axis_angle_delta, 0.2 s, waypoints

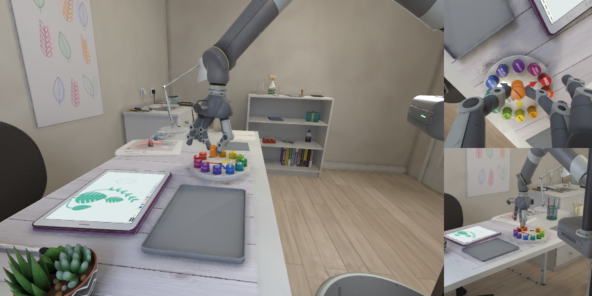R 697 108 106, 5 -1 -100, 98 -20 5, 24, tips 0 -25 175, 30 95 176, 0 23 177, -30 97 176. Base. Camera 323 730 323, 46 -84 -30, -87 -49 3

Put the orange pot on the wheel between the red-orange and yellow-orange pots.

position: 2.9 -4.2 -0.1; rotation: 0.03 0.00 -1.00 2.0; gripper: 0.9; thumb: 0.0 1.3 -0.4; index: 0.0 0.0 0.0; middle: 0.0 -1.9 -0.7; ring: 0.0 0.0 0.0
